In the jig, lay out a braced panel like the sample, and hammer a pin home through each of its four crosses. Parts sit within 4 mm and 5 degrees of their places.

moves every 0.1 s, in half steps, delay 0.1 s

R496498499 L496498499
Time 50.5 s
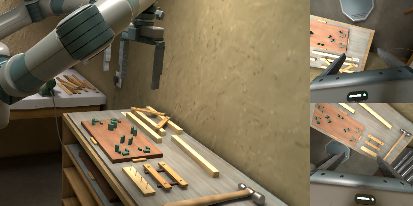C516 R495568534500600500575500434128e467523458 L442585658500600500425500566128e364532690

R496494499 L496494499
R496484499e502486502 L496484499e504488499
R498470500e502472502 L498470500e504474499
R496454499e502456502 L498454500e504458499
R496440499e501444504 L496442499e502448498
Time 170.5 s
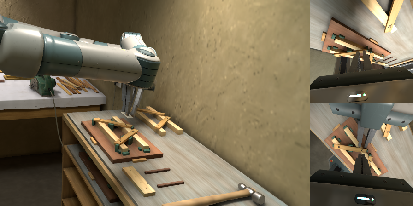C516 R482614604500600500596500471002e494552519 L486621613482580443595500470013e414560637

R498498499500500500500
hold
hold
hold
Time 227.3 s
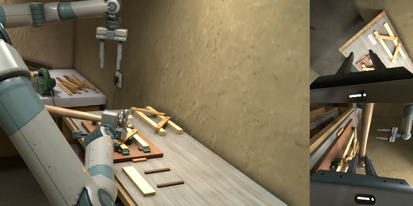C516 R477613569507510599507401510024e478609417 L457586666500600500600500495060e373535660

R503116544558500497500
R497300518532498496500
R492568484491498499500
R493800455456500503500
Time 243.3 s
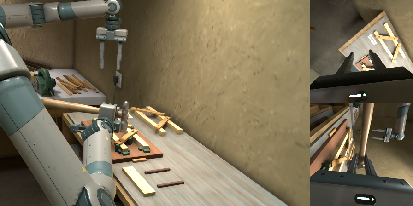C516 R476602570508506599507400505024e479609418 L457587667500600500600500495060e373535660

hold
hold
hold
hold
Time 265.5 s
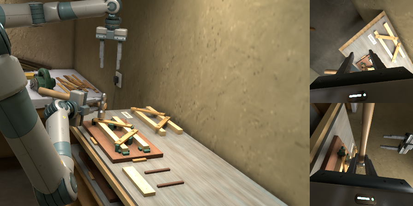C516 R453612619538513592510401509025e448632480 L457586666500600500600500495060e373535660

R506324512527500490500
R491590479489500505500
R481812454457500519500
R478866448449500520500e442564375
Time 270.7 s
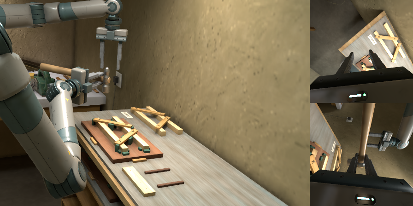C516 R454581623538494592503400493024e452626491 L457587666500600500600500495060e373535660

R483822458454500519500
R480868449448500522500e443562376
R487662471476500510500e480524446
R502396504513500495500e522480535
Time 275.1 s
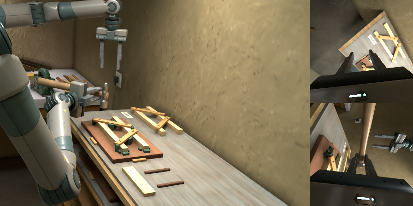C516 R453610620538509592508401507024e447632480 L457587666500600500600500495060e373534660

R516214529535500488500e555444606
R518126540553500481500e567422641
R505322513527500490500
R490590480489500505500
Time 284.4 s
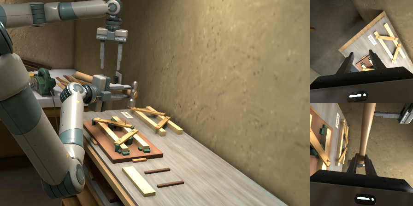C516 R483595614565508576511401502024e450629488 L457587667500600500600500495060e373534660

hold
hold
hold
hold
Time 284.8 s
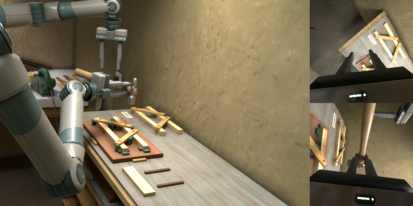C516 R483593614565507576510400500024e450628488 L457587666500600500600500495060e373534660

hold
hold
R507354510520500482500
R513260519533500472500e548440584
R501376508519500484500e521472542
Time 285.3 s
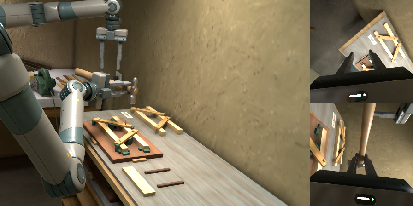C516 R483590614565504576508400498024e451628489 L457587667500600500600500495060e373534660

R483612486490500510500e470528459
R468822465465500532500e426572393
R466870458459500537500e421570387
R483662476480500518500e466528451
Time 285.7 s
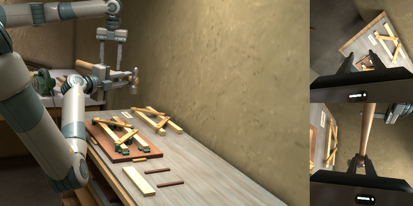C516 R483590615565502576507400497024e450628489 L457587667500600500600500495060e373534660

R503396502511500491500e523480533
R527212521532502476500e567438599
R531130532544500465500e583414628
R510326510522500483500e537460558
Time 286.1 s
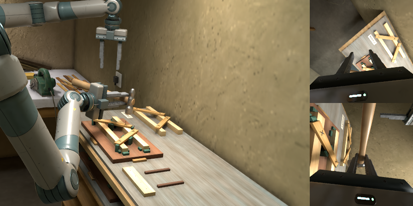C516 R482596614565505576509400499024e449629487 L457587666500600500600500495060e373534660

R486592482491500509500e476524465
R468812462466500530500e428572394
R464866457457500536500e423570388
R482662477480500518500e466528451
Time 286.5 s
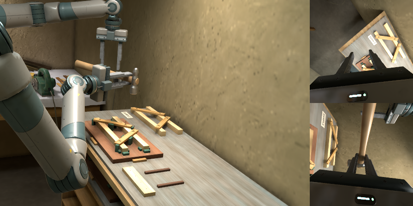C516 R482591615565503576507400497024e450628489 L457587667500600500600500495060e373534660

R505396503511500491500e523480533
R527212521532502476500e566438596
R531128532544500465500e581416627
R510324510522500483500e537460558
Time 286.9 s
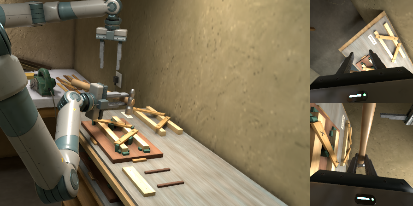C516 R482597614565506576509400500024e449629487 L457587667500600500600500495060e373534660

R486592482491500509500e477524464
R470812464466500530500e429570393
R467866457457500536500e423570388
R482662477481500516500e466530451
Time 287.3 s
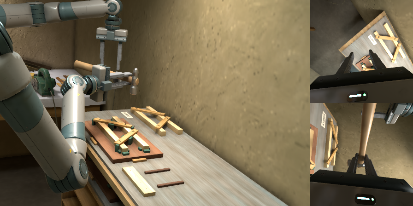C516 R482591615565503576508400497024e450628489 L457587667500600500600500495060e373534660

R505396503511500491500e522482531
R525212523532502476500e568438598
R531128532544500465500
R510324510522500483500
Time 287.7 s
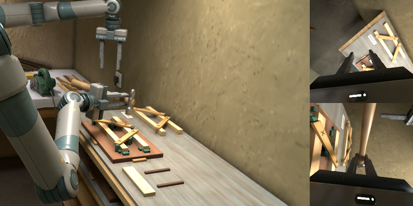C516 R482597614565506576509400499024e448629487 L457587666500600500600500495060e373534660

R486592482491500509500e477524464
R468812462466500530500e428570394
R465866456457500536500e423570388
R483662476480500518500e466528451
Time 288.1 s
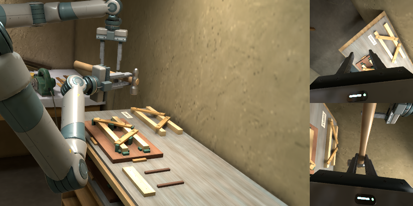C516 R482591615565503576508400497024e449628489 L457587667500600500600500495060e373534660

R505396503511500491500e524480532
R525210523532502476500e568438598
R530128534544500465500e583416628
R510324510522500483500e537462558
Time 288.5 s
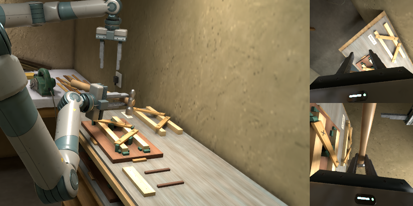C516 R482597614565506576509400499024e448629487 L457587666500600500600500495060e373534660

R486592482491500509500e477526464
R469812461466500530500e429570393
R467866457458500534500e423568388
R483662476481500516500e466528451
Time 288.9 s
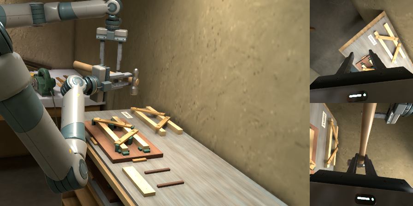C516 R482591615565503576508400497024e449629489 L457587667500600500600500495060e373534660

R505396503511500491500e522480531
R525212523531500478500e568440598
R530128534544500465500e583416628
R510326510522500483500e537462558
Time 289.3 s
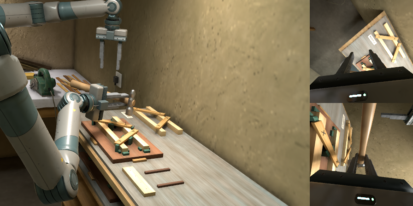C516 R482597614565506576509400499024e448630487 L457587667500600500600500495060e373534660

R486592482491500509500e476524465
R469812461466500530500e428570394
R467866457457500536500e423568388
R482662477481500516500e466528451
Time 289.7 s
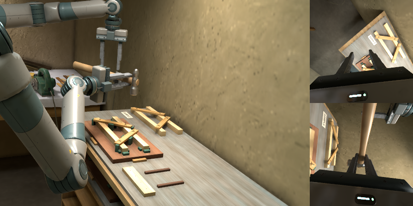C516 R482592615565503576508400497024e449629489 L457587667500600500600500495060e373534660

R505394503511500491500e523480533
R525212523532502476500e566440596
R531128532544500465500e584416626
R510324510522500483500e538460557
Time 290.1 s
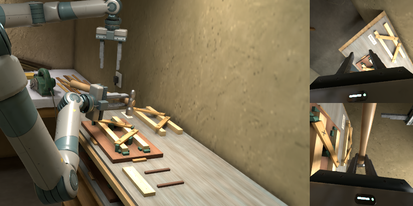C516 R482597614565506576509400499024e448630487 L457587666500600500600500495060e373534660

R486590482491500509500e477524464
R468812462466500530500e428570394
R467866457457500536500e421568390
R482662477481500516500e466528451
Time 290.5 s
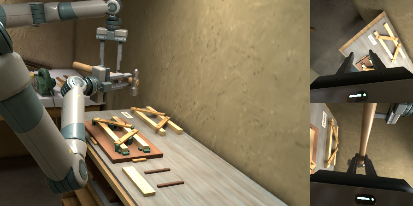C516 R482592615565503576508400497024e449629488 L457587667500600500600500495060e373534660

R502418501507500493500e517484524
R511352508514502490500e535474547
R510358510517500490500e529476545
hold
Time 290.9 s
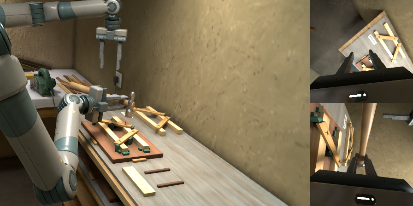C516 R481602614565509576511401502024e447631485 L457587667500600500600500495060e373534660

hold
hold
hold
hold
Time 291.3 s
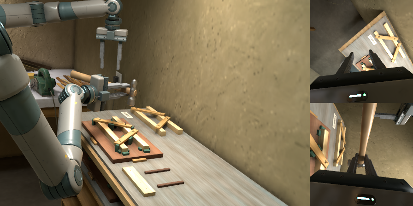C516 R482594614565504576509400498024e449629487 L457587666500600500600500495060e373534660

R501496498
hold
hold
R510356510518500486500
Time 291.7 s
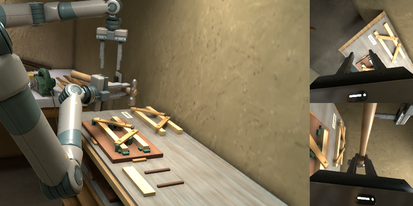C516 R482594614565504576508400498024e449629487 L457587667500600500600500495060e373534660

R514262518527500475500
R504378508514500488500e527470544
R486612485486500512500e475524463
R471822465462500532500e432568395
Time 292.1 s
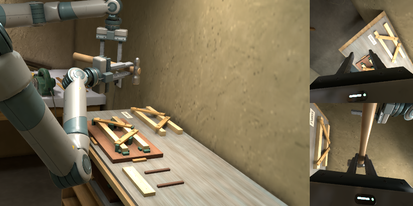C516 R483571616565492576501401489024e454623496 L457587667500600500600500495060e373534660

R467868457457500536500e424568389
R483662476481500516500e466528451
R505396503513500489500e522480531
R525212523532502476500e566440596
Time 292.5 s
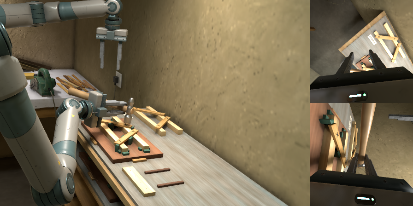C516 R480613613564512576512401505024e444633481 L457586666500600500600500495060e373534660

R530130534544500465500e583416628
R510326510522500483500e537462558
R486592482491500509500e477524464
R469812461465500532500e430568396
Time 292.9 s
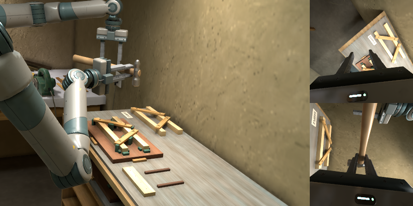C516 R484573617565493576501400490024e454623496 L457587667500600500600500495060e373534660

R465866456457500536500e423568391
R482662477481500516500e466528451
R505396503511500491500e522482531
R527212521532502476500e566440596
